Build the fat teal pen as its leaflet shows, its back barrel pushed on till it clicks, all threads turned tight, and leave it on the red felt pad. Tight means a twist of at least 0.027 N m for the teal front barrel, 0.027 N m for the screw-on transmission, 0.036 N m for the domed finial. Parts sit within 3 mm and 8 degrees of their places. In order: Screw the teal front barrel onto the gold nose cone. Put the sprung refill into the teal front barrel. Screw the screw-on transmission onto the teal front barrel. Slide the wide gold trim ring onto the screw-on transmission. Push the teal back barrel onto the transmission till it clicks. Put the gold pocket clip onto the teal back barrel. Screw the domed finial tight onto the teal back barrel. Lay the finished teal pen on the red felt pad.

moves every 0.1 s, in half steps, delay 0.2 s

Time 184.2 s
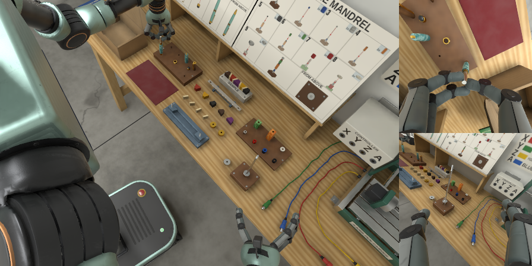C564 R554684279534536587590462480126t500425646i512574647m488574647e485614188 L471706458498600503402498482000t500508630i512489632m488500628e414643403

L496496500
L496490500500494500500
L496490500500462500500
L494494498502426498500
L492496495502410498500
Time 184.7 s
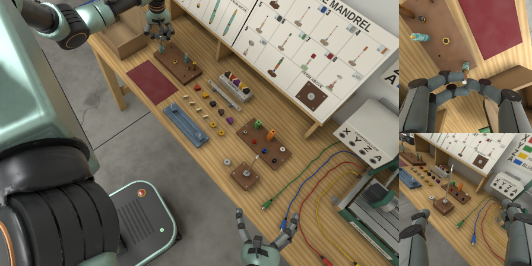C564 R554684279534536587590462480126t500425646i512574647m488574647e485614188 L471705458498600503403498477000t500508630i512489632m488501628e413643403

L492498495502404496500
L494498496502404496500
L496498496502404496500
L496498494502404498500
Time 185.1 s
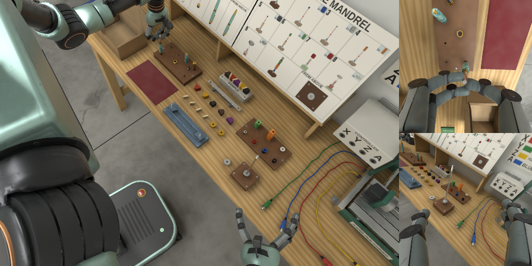C564 R554684279534536587590462480126t500425646i512574647m488574647e485614188 L470704457498600503443501418000t500508630i512489632m488501628e412644403

L496500494502410498500
L498504496502442498500
L498508500500484498500
L498506502500536500500
